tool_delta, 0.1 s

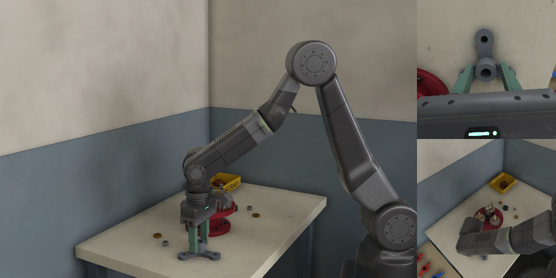R -28 517 1069, 0 100 0, -48 0 -88, 47. Base. Camera 1347, 0 21 98, 100 1 0

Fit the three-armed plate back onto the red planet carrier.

R500500500499500500460 B500500500
